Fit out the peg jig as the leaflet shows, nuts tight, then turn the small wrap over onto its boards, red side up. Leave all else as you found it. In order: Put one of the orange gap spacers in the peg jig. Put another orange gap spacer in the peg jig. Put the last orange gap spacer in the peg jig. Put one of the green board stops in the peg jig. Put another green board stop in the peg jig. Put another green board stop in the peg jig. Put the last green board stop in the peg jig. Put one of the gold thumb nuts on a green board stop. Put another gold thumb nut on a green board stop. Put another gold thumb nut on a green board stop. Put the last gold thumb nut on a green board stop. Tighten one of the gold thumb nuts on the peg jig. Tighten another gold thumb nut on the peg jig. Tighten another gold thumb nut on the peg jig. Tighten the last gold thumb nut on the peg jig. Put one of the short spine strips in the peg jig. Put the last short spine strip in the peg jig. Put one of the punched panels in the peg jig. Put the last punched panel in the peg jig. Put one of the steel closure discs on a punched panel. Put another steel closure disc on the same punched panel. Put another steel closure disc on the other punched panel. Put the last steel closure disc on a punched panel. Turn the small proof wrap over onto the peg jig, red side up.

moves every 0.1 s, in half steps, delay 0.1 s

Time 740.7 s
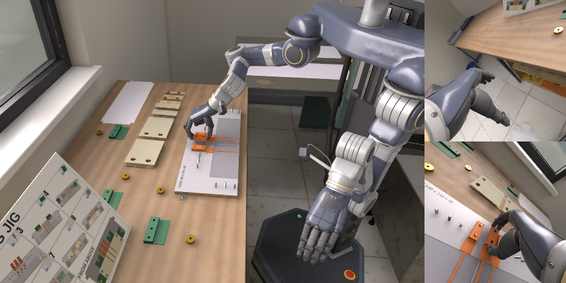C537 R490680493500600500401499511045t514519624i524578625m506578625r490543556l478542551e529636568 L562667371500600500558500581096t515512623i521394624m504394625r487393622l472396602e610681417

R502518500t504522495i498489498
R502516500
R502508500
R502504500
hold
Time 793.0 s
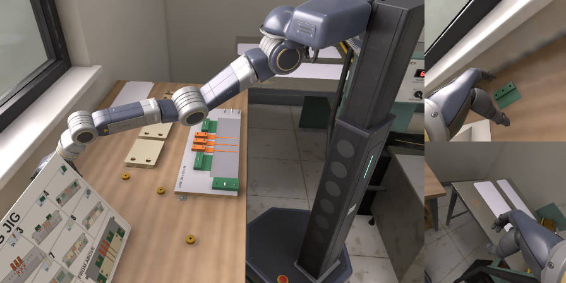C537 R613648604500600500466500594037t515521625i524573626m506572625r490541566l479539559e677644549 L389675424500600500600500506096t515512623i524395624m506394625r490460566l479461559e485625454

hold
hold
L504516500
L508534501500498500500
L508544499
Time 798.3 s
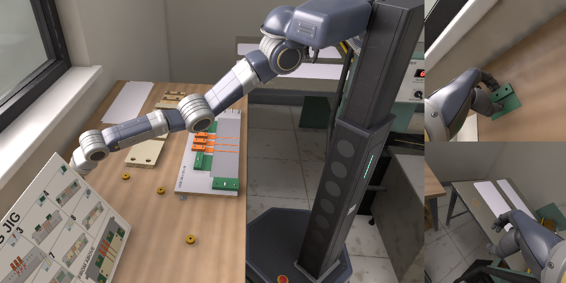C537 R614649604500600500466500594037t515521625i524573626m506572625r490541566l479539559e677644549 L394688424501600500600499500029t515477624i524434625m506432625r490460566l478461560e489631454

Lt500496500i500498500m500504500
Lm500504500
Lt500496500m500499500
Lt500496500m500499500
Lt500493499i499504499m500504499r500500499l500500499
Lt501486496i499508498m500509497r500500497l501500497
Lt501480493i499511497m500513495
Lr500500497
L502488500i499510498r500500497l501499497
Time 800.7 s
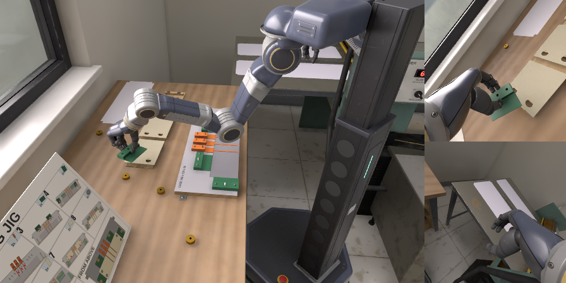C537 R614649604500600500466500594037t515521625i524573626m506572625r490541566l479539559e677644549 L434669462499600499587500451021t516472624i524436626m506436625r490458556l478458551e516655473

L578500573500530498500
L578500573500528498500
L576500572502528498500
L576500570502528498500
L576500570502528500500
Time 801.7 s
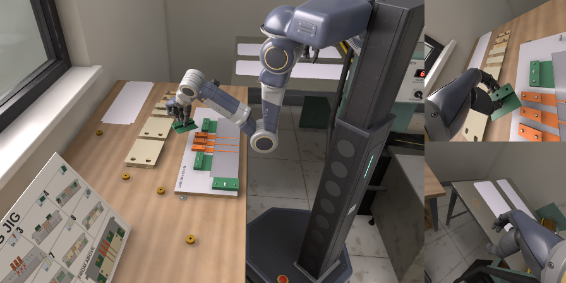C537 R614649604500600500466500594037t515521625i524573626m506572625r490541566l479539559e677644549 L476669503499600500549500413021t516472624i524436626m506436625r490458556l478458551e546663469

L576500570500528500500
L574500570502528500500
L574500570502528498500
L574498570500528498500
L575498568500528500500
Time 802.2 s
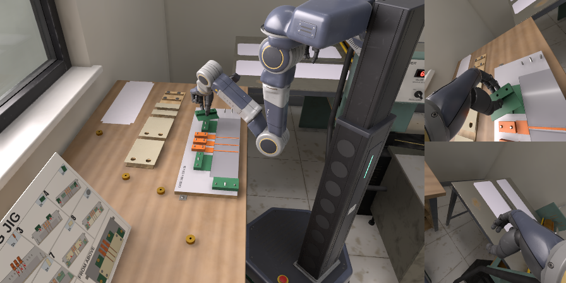C537 R614649604500600500466500594037t515521625i524573626m506572625r490541566l479539559e677644549 L497669524500600500524500403021t516472624i524436626m506436625r490458556l478458551e552663465

L575500568502528500500
L575500568502530500500
L571500568502530500500
L558508555502524498500
L537520533500512498500
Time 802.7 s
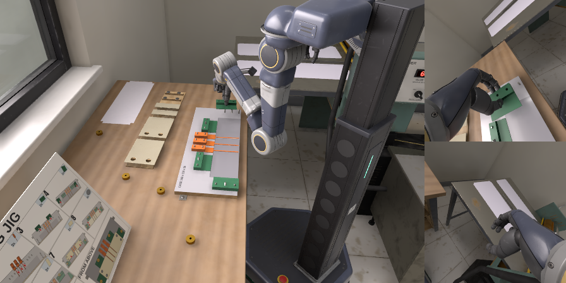C537 R614649604500600500466500594037t515521625i524573626m506572625r490541566l479539559e677644549 L518669544499600499496499400021t516472624i524436626m506436625r490458556l478458551e548663467

L519522514
L506518502502500500500
L500512498
L498510498
L498510498
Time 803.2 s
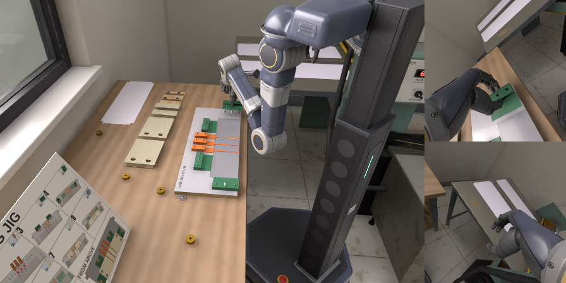C537 R614649604500600500466500594037t515521625i524573626m506572625r490541566l479539559e677644549 L523674549499600500490500400021t516472624i524436626m506436625r490458556l478458551e549663466

hold
hold
L500498496
hold
hold
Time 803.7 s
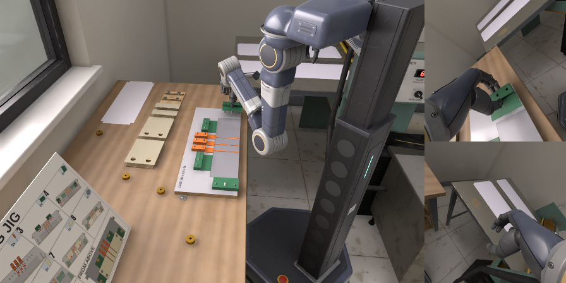C537 R614649604500600500466500594037t515521625i524573626m506572625r490541566l479539559e677644549 L523676549500600500490500400021t516472624i524436626m506436625r490458556l478458551e549663465

Lt500480494i499509497r500499499
hold
hold
L498498498
hold
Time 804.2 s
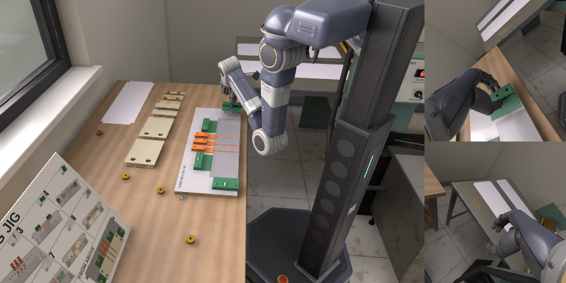C537 R614649604500600500466500594037t515521625i524573626m506572625r490541566l479539559e677644549 L523676549500600500490500400021t515472624i524436625m506436625r490457556l478458551e549663465

hold
L500500496
hold
hold
L500506498500496498500
L498514496500494498500
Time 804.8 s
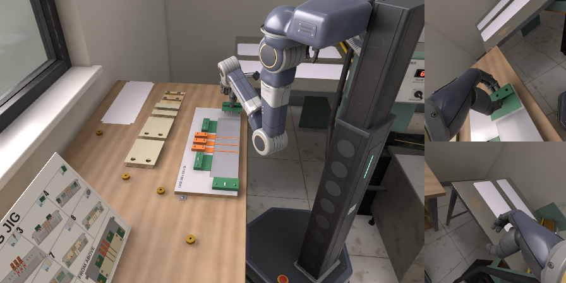C537 R614649604500600500466500594037t515521625i524573626m506572625r490541566l479539559e677644549 L523676548500600500490500400021t515472624i524436625m506436625r490457556l478458551e549663465

L498518496500496498500t502479493
L500518498
L502518498
L500516498
L500516498
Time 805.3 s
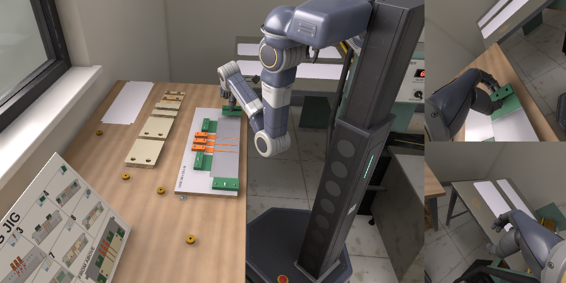C537 R614649604500600500466500594037t515521625i524573626m506572625r490541566l479539559e677644549 L523681548501600500493500400021t515472624i524436625m506436625r490457556l478458551e551663462

L500514498
L500508498
hold
L500500498
hold
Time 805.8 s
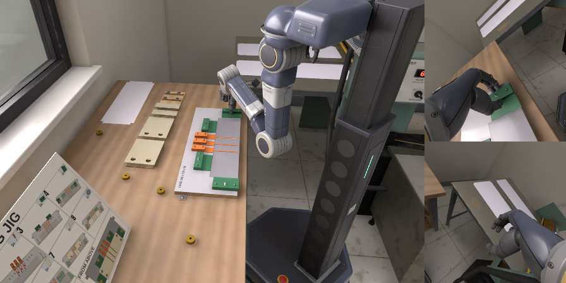C537 R614649604500600500466500594037t515521625i524573626m506572625r490541566l479539559e677644549 L523684548501600500493500400021t515472624i524436625m506436625r490457556l478458551e552663461

Lt503480494m499511495
hold
Lt502485496i499506498m499509497
Lt500495499i500502499m500503499
Lt500501500i500499500m501499500
Lt500502500i500498500m501498500
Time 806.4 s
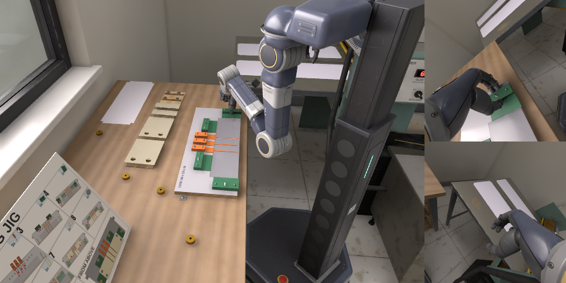C537 R614649604500600500466500594037t515521625i524573626m506572625r490541566l479539559e677644549 L523684548501600500493500400022t515472624i524436625m506436625r490457556l478458551e552663461

Lt500503500i500497500m500496500
Lt500503500i500496500m500496500
Lt500506500i500492500m500492500r500502504l500501504
Lm500494500r500501503l500501503
Lr500502507l501502506
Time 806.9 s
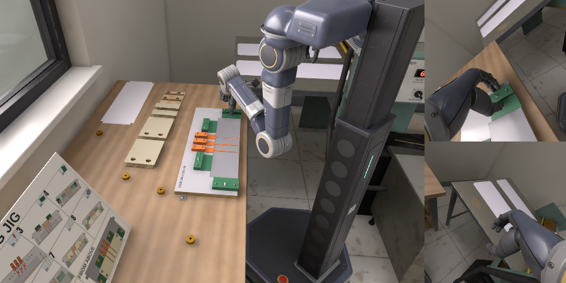C537 R614649604500600500466500594037t515521625i524573626m506572625r490541566l479539559e677644549 L523684548501600500493500400034t515478624i524429625m507429626r490458557l478459553e552663461

Lt500501500r500501504l500501503
L500496498l500500503
L500480498r500500502l500500502
L500458494
L499438482498498500500r500500502
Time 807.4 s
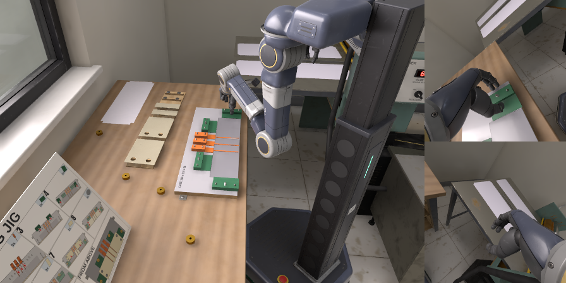C537 R614649604500600500466500594037t515521625i524573626m506572625r490541566l479539559e677644549 L523682548501600500493500400039t515480624i524426625m506426626r490459563l478460557e552663462

L495430465500496500500r500500502l500500501
L491454435500492500500
L488482407500488500500r500500502
L487496395500486500500l501500501
L487500395498486500500
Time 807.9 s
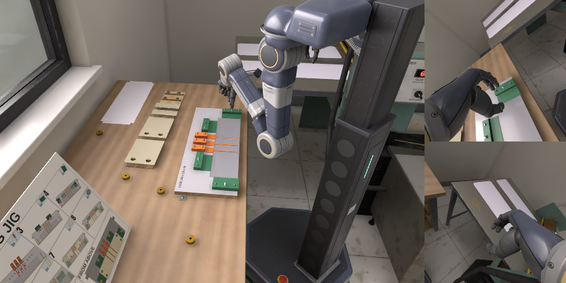C537 R614649604500600500466501594037t515521625i524573626m506572625r490541566l479539559e677644549 L521669535501600500500500400039t515480624i524426625m506426626r490459565l478460559e555662459

L485502394498486500500l501501501
L482502396498486500500
L480500396498486500500
L478500396500484500500
L476502396500484500500
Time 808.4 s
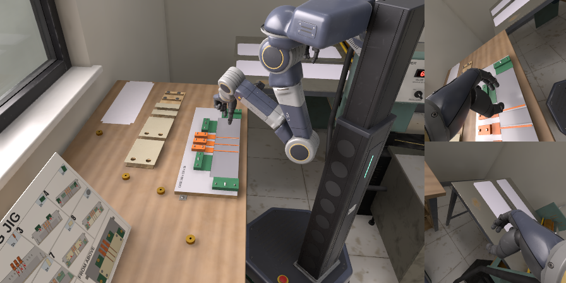C537 R614649604500600500466500594037t515521625i524573626m506572625r490541566l479539559e677644549 L516669506500600500514500401039t515480624i524426625m506426626r490459566l479461560e574657449

L474502398498484500500
L472502399498482500500
L468500399498482498500
L462500401498482498500e445526536
L460502404500480500500e436524523
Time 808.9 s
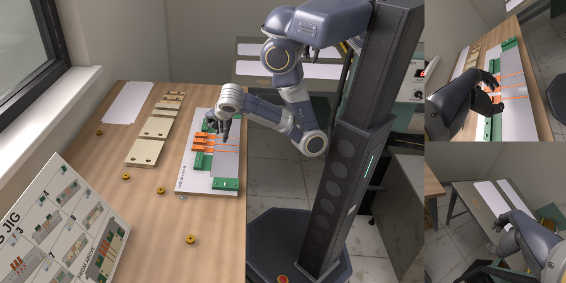C537 R614649604500600500466500594037t515521625i524573626m506572625r490541566l479539559e677644549 L509669478500600500530500405039t515480624i524426625m506426626r490459566l479461560e577657458

L464502421500482500500e446516500
L469502437498486500500e462508479
L470500445498486500500e470504469
L465502443500484500500e484496445
L455502436500482500500e503480410
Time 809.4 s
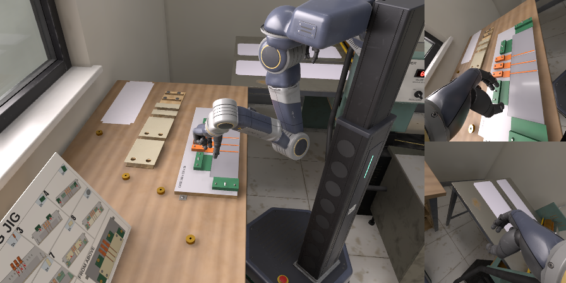C537 R614649604500600500466500594037t515521625i524573626m506572625r490541566l479539559e677644549 L500669457500600500545500411039t515480624i524426625m506426626r490459566l479461560e564661457

L446500429498478500500e509464390
L434500428498472500500e496464401
L421500433500470502500
L410500446500468502500
L407504460500466502500
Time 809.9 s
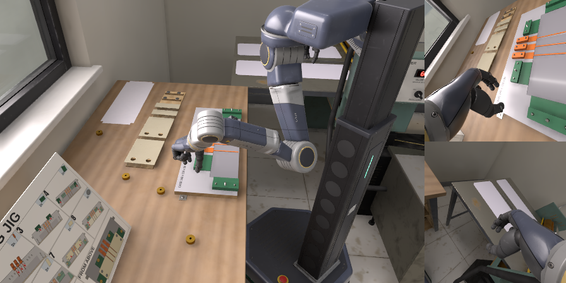C537 R614648604500600500466500594037t515521625i524573626m506572625r490541566l479539559e677644549 L483669438501600500564499423039t515480624i524426625m506426626r490459566l479461560e562653431

L408510474500466502500
L421516485498470502500
L450526494
L480530498
L496520500e499510514
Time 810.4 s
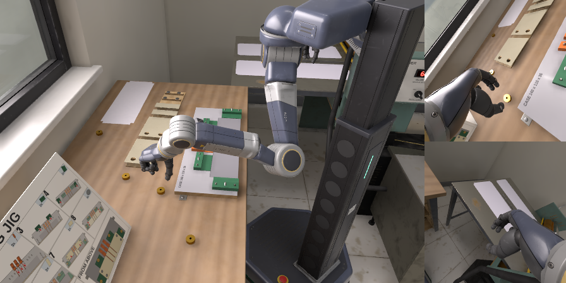C537 R614648604500600500466500594037t515521625i524573626m506572625r490541566l479539559e677644549 L461672432501600500581499442039t515480624i524426625m506426626r490459566l479461560e551649422

L502506500500498500500
L502502500
hold
hold
hold
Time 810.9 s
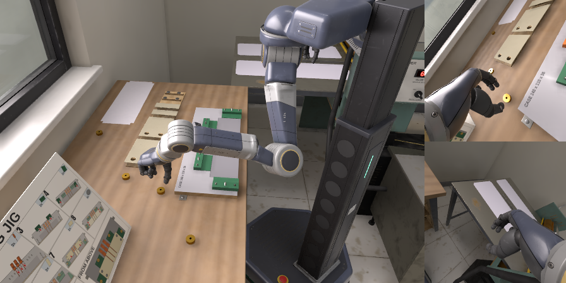C537 R614648604500600500466500594037t515521625i524573626m506572625r490541566l479539559e677644549 L460675432501600500582499442039t515480624i524426625m506426626r490459566l479461560e551650424

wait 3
L502500500
hold
hold
L502518500
L502538500502500502500
L502544500
L502544500500502500500
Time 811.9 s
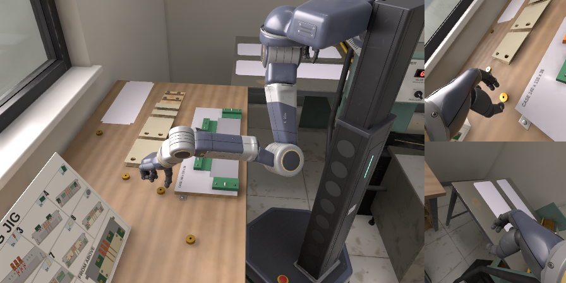C537 R614649604500600500466500594037t515521625i524573626m506572625r490541566l479539559e677644549 L461681432500600500582500442039t515480624i524426625m506426626r490459566l479461560e552652427

L502538498
L500530498
L500518500
hold
hold
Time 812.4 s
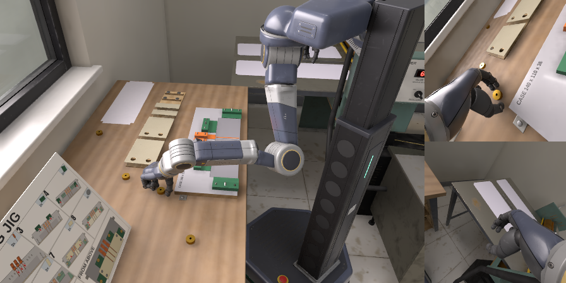C537 R614648604500600500466500594037t515521625i524573626m506572625r490541566l479539559e677644549 L461688432500600500581500442039t515480624i524426625m506426626r490459566l479461560e553653429

hold
Lt500495500i500504500m500506500
hold
Lt500495500i500504500
Lt500496500i500504500m500506500
Lt500496500i500504500m500506500
Lt500496500i500504500m500506500
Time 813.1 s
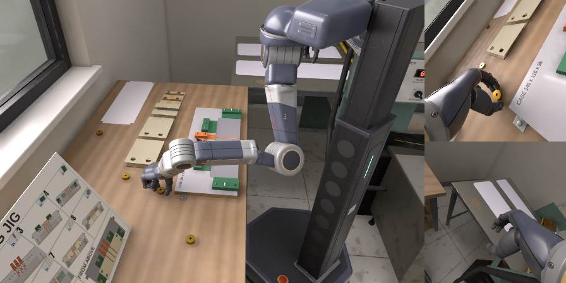C537 R614649604500600500466500594037t515521625i524573626m506572625r490541566l479539559e677644549 L461688432500600500581500442028t515475624i524431625m506433626r490459566l479461560e553653429

Lt500496500i500504500m500506499
Lt500501500i500504500m500501499
Lt500501500i500504500
Li500505500
Li500505500
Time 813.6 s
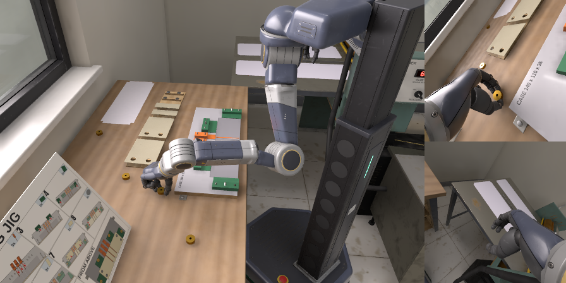C537 R614649604500600500466500594037t515521625i524573626m506572625r490541566l479539559e677644549 L461688432500600500581500442022t515474625i524437625m506437625r490459566l479461560e553653429

Lt500495499i499501500m500501500
Lt501486496i499504498m500505498r500500498l500500498
Lt502479494i498507497m499508497r500500497l500500497
L502488498t502482495l501500497
L502470500t501485496r500500497l501500497
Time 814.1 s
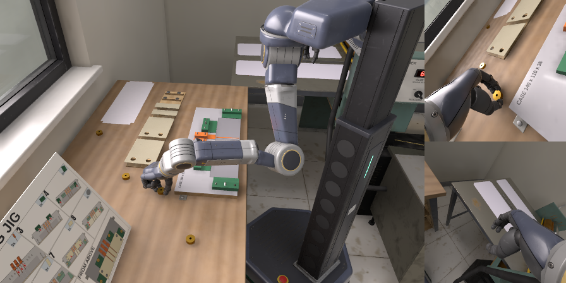C537 R614649604500600500466500594037t515521625i524573626m506572625r490541566l479539559e677644549 L461688432500600500581500442018t515471624i524438625m506437625r490460565l479461558e553653429

L504444502m500508497r500500497e493492487
L507422509l500500497
L524424526500508500500r499500497
L548446552500524500500
L563470569500536500500t501483495i499509497m500508497r500500497l500499498
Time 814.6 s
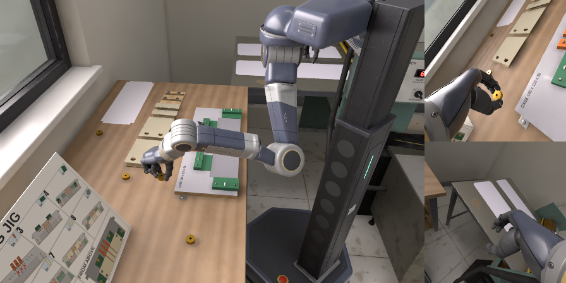C537 R614648604500600500466500594037t515521625i524573626m506572625r490541566l479539559e677644549 L463673435500600500580500440018t515471624i524438625m506438625r490460561l479461554e552651425

L568488578502538500500t502481494i498510497m500510496r500499497e523518532
L568498578502538498500t502478493i498511496e525522542
L566502576500536498500m499511495l500499499e523518542
L557504565500532498500r500499499e519514534
L542504548502528498500l500499499e515504513
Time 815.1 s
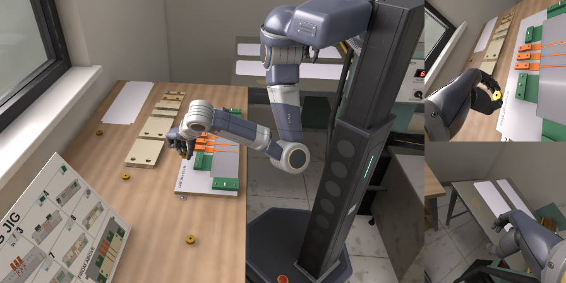C537 R614648604500600500466500594037t515521625i524573626m506572625r490541566l479539559e677644549 L481669455499600500555500416017t515471624i523439625m507438625r490459557l479460552e559655434

L528504530502520500500e515496493
L517504515500510500500r499499499l500499499e513492487
L511504509e510496495
L507504507502500498500
L505506506
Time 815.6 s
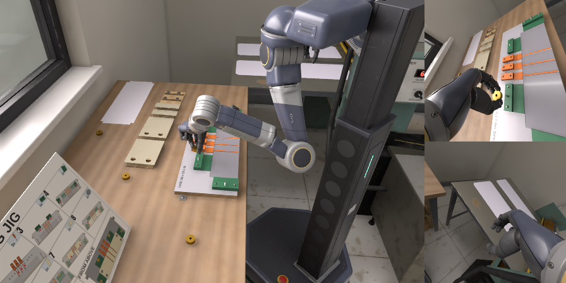C537 R614648604500600500466500594037t515521625i524573626m506572625r490541566l479539559e677644549 L489670464500600500541500409017t515471624i523439625m506438625r490458556l478458551e563655434

L506510504
L504508502
L502504500
hold
hold
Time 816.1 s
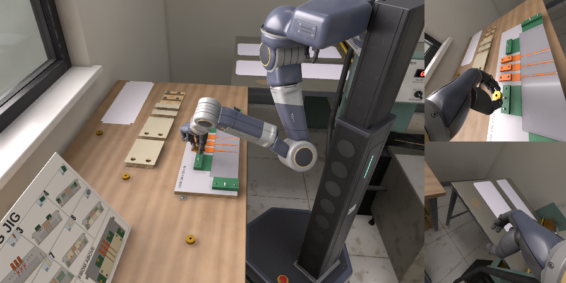C537 R614649604500600500466500594037t515521625i524573626m506572625r490541566l479539559e677644549 L490672465500600501541500409017t515471624i523439625m506438625r489458556l478458551e565655436

hold
hold
L502514500
L502528500
L502526500
L502520500
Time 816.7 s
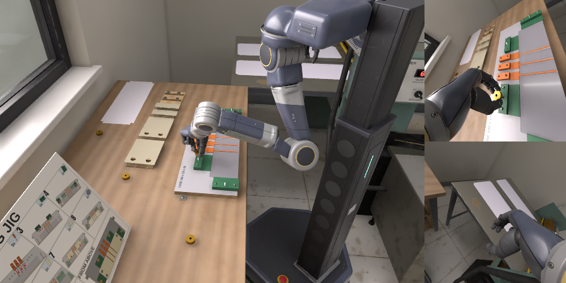C537 R614649604500600500466500594037t515521625i524573626m506572625r490541566l479539559e677644549 L490676465500600501541500409017t515471624i523439625m506438625r489458556l478458551e566655438

L500516498
L500514498
hold
L500502498
hold
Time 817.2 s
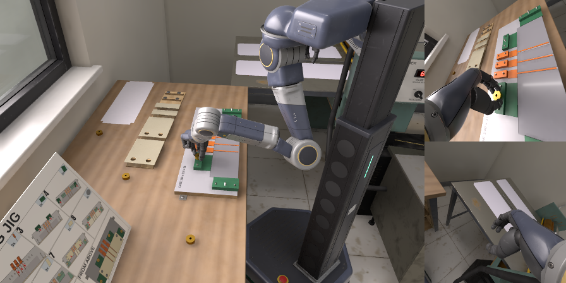C537 R614649604500600500466500594037t515521625i524573626m506572625r490541566l479539559e677644549 L490680465500600501541500409017t515471624i523439625m506438625r489458556l478458551e568655438

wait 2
Lt501489497i499505499m500506498
Lt500499500i500501500m500501500
Lt500501500i500499500m500499500
Lt500503500i500498500m500497500
Lt500503500i500496500m500496500
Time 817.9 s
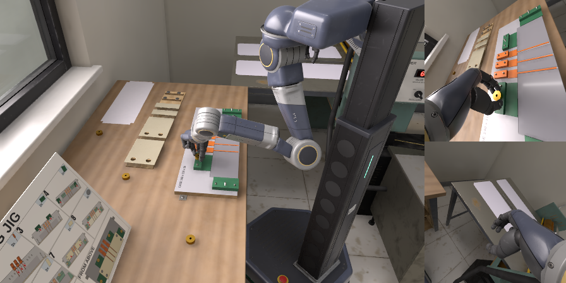C537 R614649604500600500466500594037t515521625i524573626m506572625r490541566l479539559e677644549 L490680465500600501541500409021t514473625i524438625m506437625r489458556l478458551e568655438

Lt500507500i500491500m500491500r500501502l500501501
Li500490500m500492500r501503503l501503503
Lm500494500r500502506l501502505
Lr500501504
Lr500500503
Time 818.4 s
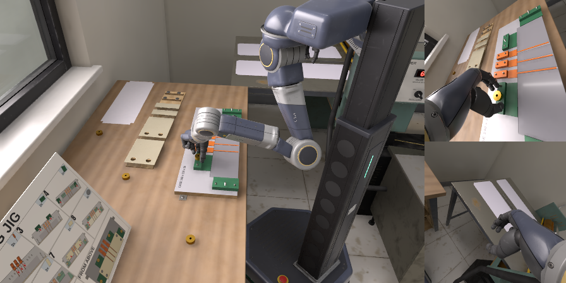C537 R614649604500600500466500594037t515521625i524573626m506572625r490541566l479539559e677644549 L490680465500600501541500409038t514480624i524427625m506427625r490460560l479461554e568655438

Lr500500502l500499503
Lt501500500r500500502
L500490498r500500502
L500472498m500499500r500500502l500500501
L488458497500494500500r500500502
L467452491500484500500r500500502l500501501
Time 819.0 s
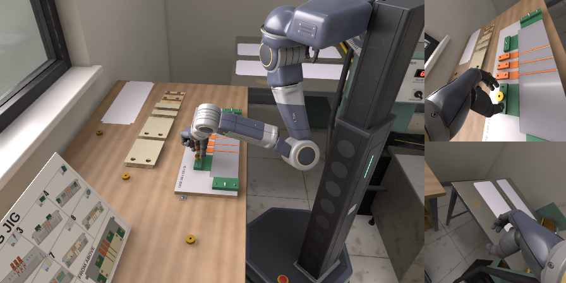C537 R614649604500600500466500594037t515521625i524573626m506572625r490541566l479539559e677644549 L490675465500600501542500409039t515480624i524426625m506426625r490460564l478460558e567655438

L441462483500470500500
L418484475500458500500
L404498472498452500500l501500501
L400500472498450502500
L400500472500450502500
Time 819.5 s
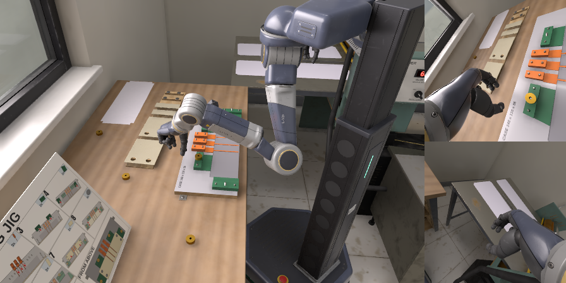C537 R614649604500600500466500594037t515521625i524573626m506572625r490541566l479539559e677644549 L469669460501600500571499429039t515480624i524426625m506426625r490460566l479461559e553655431

L402500472500450502500
L402502470498450502500e441484485
L400502470498450504500e437482491
L404504472498450504500e438482493
L414510473500450502500e442484499
